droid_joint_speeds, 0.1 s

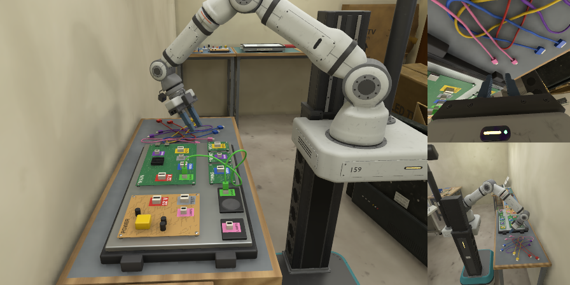R joints 115 51 82 -1 77 14, -160 -467 73, 20 47 -86, -79 59 14, 29. Torso joints 551. Base. Camera 873 -448 468, -91 4 -41, 5 100 -1

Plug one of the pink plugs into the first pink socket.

[-0.07, -0.10, 0.15, -0.11, -0.20, 1.50, 0.74, 0.000, 0.000, 0.000, 0.00]
